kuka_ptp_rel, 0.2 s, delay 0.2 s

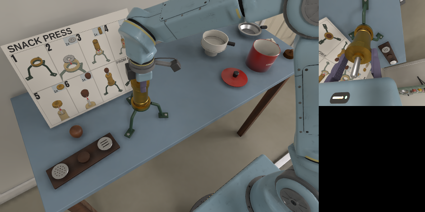R joints 4 28 33 100 -36 67 -56, 523 164 201, 0 0 -100, -96 29 0, 58. Torso joints 482. Camera 171 380 678, 46 -37 -81, -58 -82 5

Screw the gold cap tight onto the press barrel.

PTP_REL {A1 -4.39, A2 0.55, A3 -5.42, A4 -2.21, A5 2.65, A6 0.43, A7 20.50}
GRIP(50.0)
